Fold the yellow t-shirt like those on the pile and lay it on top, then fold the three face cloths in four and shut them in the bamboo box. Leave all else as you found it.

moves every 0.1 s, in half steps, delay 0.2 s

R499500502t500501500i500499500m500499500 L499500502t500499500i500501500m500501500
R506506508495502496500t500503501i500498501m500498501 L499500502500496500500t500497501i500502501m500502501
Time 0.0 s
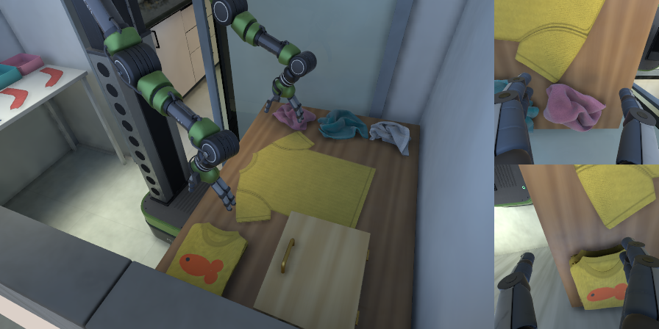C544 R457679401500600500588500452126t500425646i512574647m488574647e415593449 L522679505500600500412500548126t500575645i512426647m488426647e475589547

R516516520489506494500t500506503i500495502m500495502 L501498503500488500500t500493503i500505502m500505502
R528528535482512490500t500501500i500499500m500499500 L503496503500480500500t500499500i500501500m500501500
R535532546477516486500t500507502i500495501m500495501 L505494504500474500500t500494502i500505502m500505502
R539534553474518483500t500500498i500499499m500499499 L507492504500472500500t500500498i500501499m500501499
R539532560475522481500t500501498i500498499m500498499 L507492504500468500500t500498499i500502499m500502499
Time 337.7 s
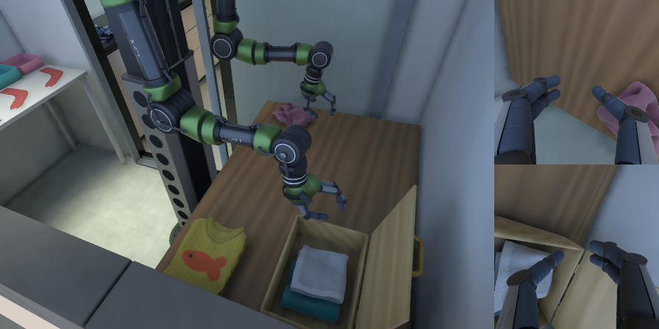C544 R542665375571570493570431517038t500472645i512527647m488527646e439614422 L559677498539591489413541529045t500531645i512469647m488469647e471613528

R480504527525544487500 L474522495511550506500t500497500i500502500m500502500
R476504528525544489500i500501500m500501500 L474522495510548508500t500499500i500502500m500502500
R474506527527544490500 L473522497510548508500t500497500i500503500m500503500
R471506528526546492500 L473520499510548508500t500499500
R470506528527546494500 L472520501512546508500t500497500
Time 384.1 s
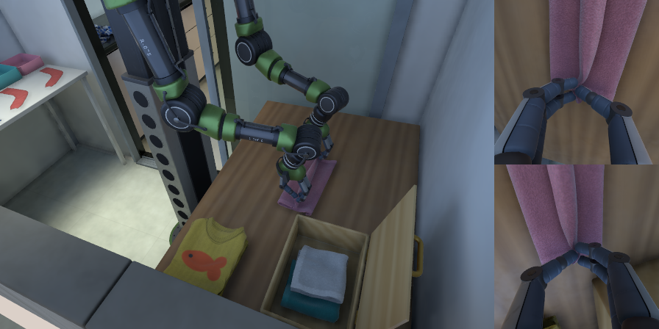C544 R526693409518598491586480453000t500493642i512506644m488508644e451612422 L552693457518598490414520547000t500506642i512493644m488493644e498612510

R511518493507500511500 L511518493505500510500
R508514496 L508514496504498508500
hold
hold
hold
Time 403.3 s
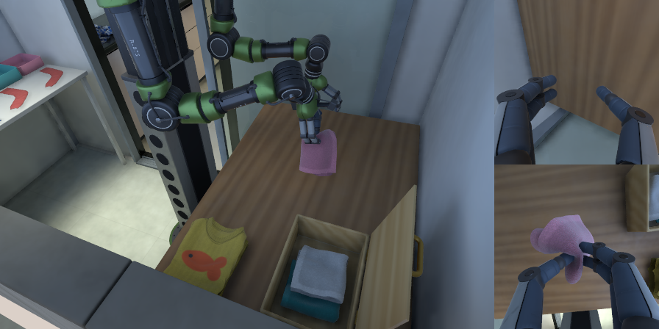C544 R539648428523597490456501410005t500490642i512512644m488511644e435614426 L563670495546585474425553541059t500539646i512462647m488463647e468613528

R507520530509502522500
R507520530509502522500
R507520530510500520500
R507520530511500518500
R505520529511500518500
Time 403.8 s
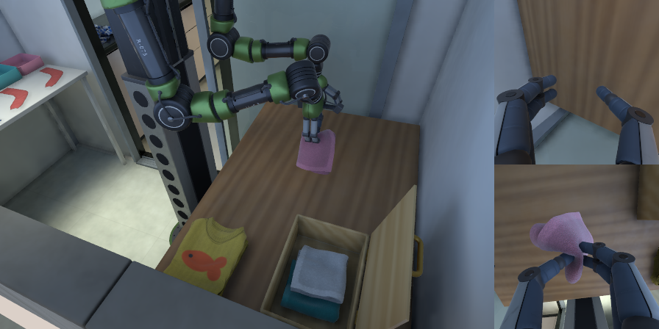C544 R540652434508600496454500411005t500490642i512511644m488512644e444613426 L563670495546585474425553541059t500539646i512462647m488463647e468613528

R506518527509502518500
R506518527509502516500
R507518528508502515500
R506520527508502515500
R506518527508502515500
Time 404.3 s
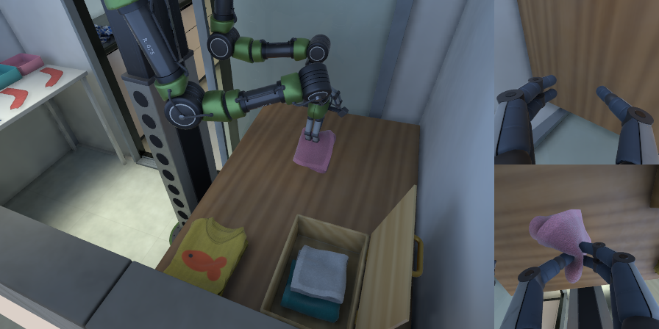C544 R541656440496600502454500411004t500490642i512511644m488512644e451612426 L563670495546585474425553541059t500539646i512462647m488463647e468613528

R506518527508502515500
R506518527510500514500
R508518526510500514500
R506518525509500516500
R507516523508502515500
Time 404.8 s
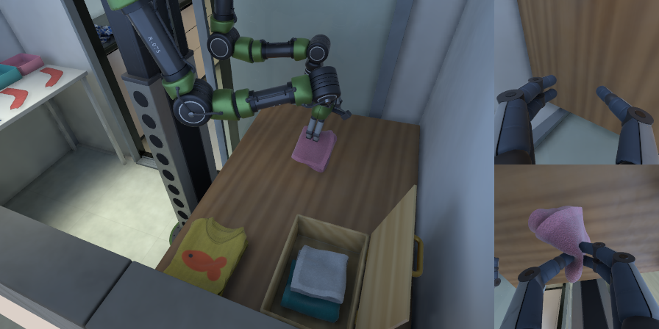C544 R543659445486599508453500412004t500490642i512511644m488512644e457611426 L563670495546585474425553541059t500539646i512462647m488463647e468613528

R504512518
hold
hold
hold
hold
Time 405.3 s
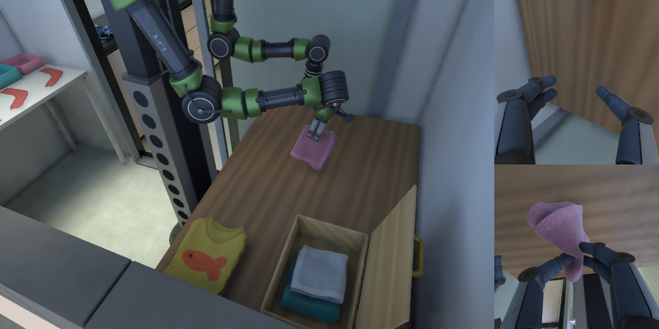C544 R544661449479597512452500412004t500490642i512511644m488512644e461609427 L563670495546585474425553541059t500539646i512462647m488463647e468613528

hold
hold
hold
hold
hold
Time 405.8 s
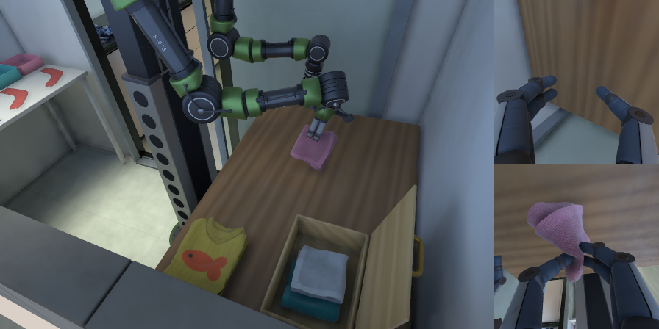C544 R544661449479597512452500412004t500490642i512511644m488512644e461609427 L563670495546585474425553541059t500539646i512462647m488463647e468613528

hold
hold
hold
hold
hold
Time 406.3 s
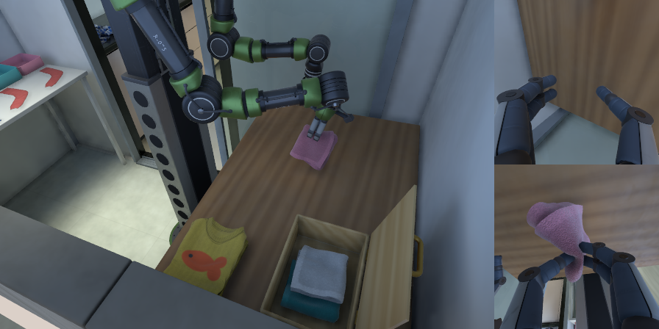C544 R544661449479597512452500412004t500490642i512511644m488512644e461609427 L563670495546585474425553541059t500539646i512462647m488463647e468613528

hold
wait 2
R494506494
R490510486
R486514480499500497500
R485518476
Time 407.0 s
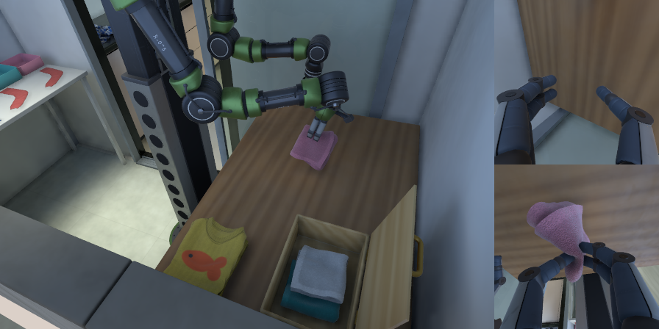C544 R543662448479597512452500412004t500490642i512511644m488512644e460609426 L563670495546585474425553541059t500539646i512462647m488463647e468613528

R486520474
R484522473499500497500
R484524473499500497500
R482524473497500495500
R482526471501500492500
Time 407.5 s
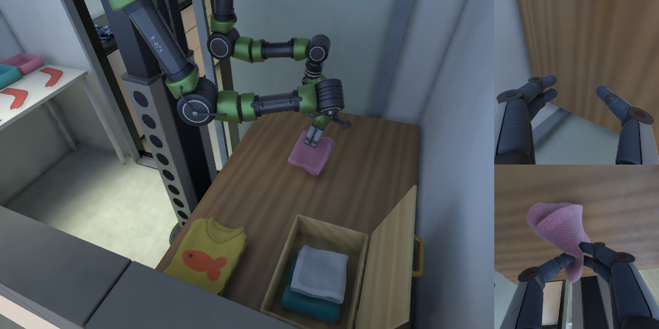C544 R541666444480597511452500412004t500490642i512511644m488512644e457610425 L563670495546585474425553541059t500539646i512462647m488463647e468613528

R481528468502502488500
R479532468504502487500
R478534465505502485500
R478538465506502483500
R476538464506502483500
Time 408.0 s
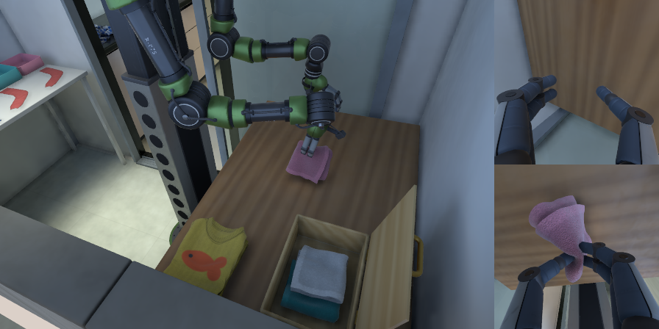C544 R537671438487598513452505412004t500490642i512511644m488512644e451612424 L563670495546585474425553541059t500539646i512462647m488463647e468613528

R476540464506502483500
R478540465506502483500
R480540466505502485500
R481540468507502485500
R479542468506502487500
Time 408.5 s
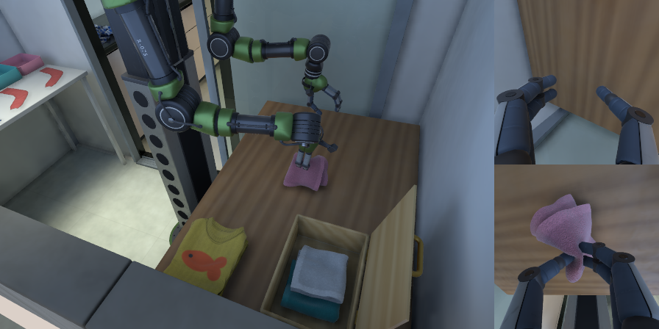C544 R534678431498599517452514413004t500490643i512511644m488511644e443613424 L563670495546585474425553541059t500539646i512462647m488463647e468613528

R481542470507500485500
R481542470507500485500
R481540470507500485500
R482538473509502486500
R484534473506502487500
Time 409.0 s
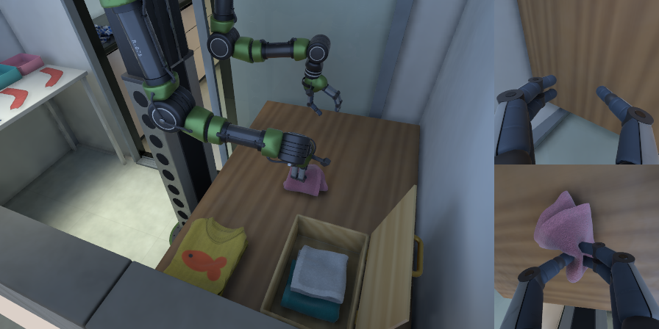C544 R530686425507597521453522414004t500489643i512511644m488511644e439614424 L563670495546585474425553541059t500539646i512462647m488463647e468613528

R485532476505502491500
R487530477504500493500
R486528478
R488526479503500497500
R489522482503500499500
